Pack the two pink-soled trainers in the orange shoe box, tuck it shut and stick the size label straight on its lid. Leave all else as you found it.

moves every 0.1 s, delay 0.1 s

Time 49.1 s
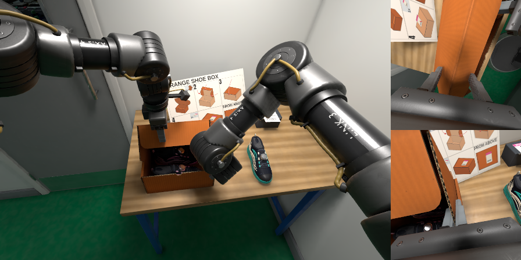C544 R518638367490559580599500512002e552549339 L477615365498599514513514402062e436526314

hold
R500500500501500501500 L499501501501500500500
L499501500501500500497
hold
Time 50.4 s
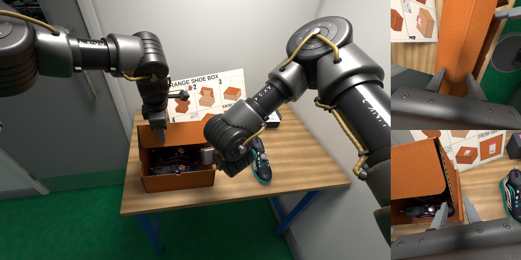C544 R521631356485574566597499524043e566537339 L476616365498599516513516402049e435526314

R543486522501487492500e589500484 L502525482516500502500
R546490530504487492500e586508479 L502527482517500502500e499508502
R532494523504491494500 L502520488511500501500
L501510495505500501500
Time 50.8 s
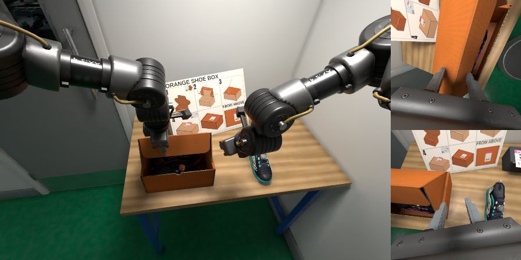C544 R536624361482577562591489540042e598535334 L477623358495594535512535407049e432527314

hold
hold
R499500500
hold
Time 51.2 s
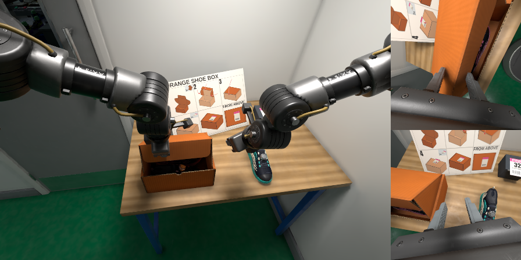C544 R539624364482576563589485543042e604536332 L478626356495592539512540409049e433528314

L500500500500500500500
hold
hold
hold
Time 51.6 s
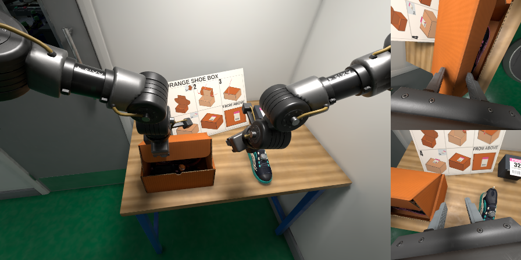C544 R539624364482576563589485543042e604536332 L477626356495592539512540409049e433528314

hold
R508499507501498498500 L501508497504500500500
R517498514503495496500 L501516494507500501500
R531500523505491492500 L501525491510499502500
